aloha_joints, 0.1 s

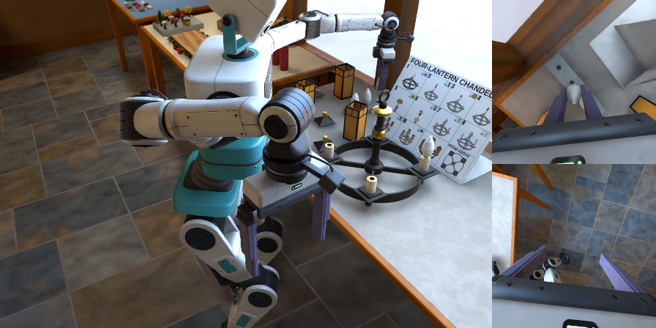R joints 30 127 -24 81 -60 106 -152, 234 -619 1145, 0 0 -100, -77 -64 0, 128. L joints 91 54 -93 45 -88 88 -5, 544 546 885, 0 1 -100, 7 -100 -1, 33. Torso joints 325. Base. Camera 264 -1138 1701, -14 80 -59, 99 13 -5
[1.584, 0.936, -1.626, 0.786, -1.542, 1.541, -0.084, 0.26, 0.531, 2.210, -0.411, 1.408, -1.052, 1.843, -2.658, 1.00, 0.325, 0.000, 0.000, 0.000]

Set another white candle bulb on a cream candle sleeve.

[1.687, 0.969, -1.672, 0.909, -1.516, 1.607, 0.014, 0.00, 0.529, 2.210, -0.409, 1.407, -1.052, 1.843, -2.658, 1.00, 0.325, 0.000, 0.000, 0.000]
